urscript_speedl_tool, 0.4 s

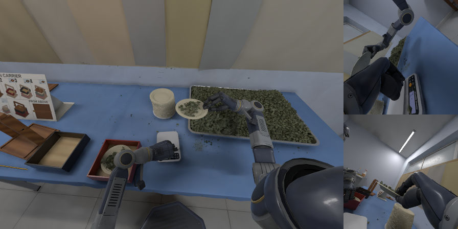R 162 400 422, -91 41 0, -41 -91 10, 0, tips 15 35 124, 23 47 125, 6 47 124, -10 43 56, -22 42 51. L 4 572 268, 36 83 41, -90 44 -9, 0, tips 21 -44 80, 17 -48 124, 6 -43 74, -10 -40 66, -22 -39 60. Base. Head -12 47. Camera 1382, 0 73 68, 100 0 0

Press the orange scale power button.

speedl(in_tool([0.000, 0.000, 0.000, 0.00, 0.00, 0.00]), a=5) # right
rq_move(255) # right
set_thumb([0.000, 0.000, 0.000]) # right
set_index([0.000, 0.000, 0.000]) # right
set_middle([0.000, 0.000, 0.000]) # right
set_ring([0.000, 0.000, 0.000]) # right
set_little([0.000, 0.000, 0.000]) # right
speedl(in_tool([0.000, 0.025, 0.058, 0.00, 0.00, 0.00]), a=5) # left
rq_move(255) # left
set_thumb([0.000, 0.000, 0.000]) # left
set_index([0.000, 0.000, 0.000]) # left
set_middle([0.000, 0.000, 0.000]) # left
set_ring([0.000, 0.000, 0.000]) # left
set_little([0.000, 0.000, 0.000]) # left
set_base([0.000, 0.000, 0.000])
set_head([0.00, 0.00])
